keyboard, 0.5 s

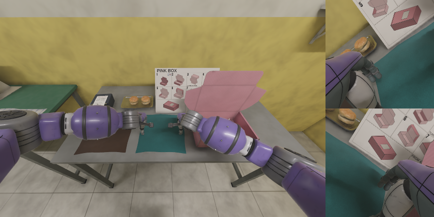R 100 531 376, 0 100 1, 3 -1 100, 63, tips 15 10 125, 21 87 126, 4 90 125, -12 91 122. L -111 531 381, 0 100 1, -2 1 -100, 69, tips 15 -5 125, 21 -89 126, 4 -89 125, -12 -90 122. Base. Head 0 45. Camera 581, 0 71 71, 100 0 0

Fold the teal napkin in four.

R> f4 z7 thumb -1 -19 1 index 0 10 0 middle 0 4 0 L> f4 x1
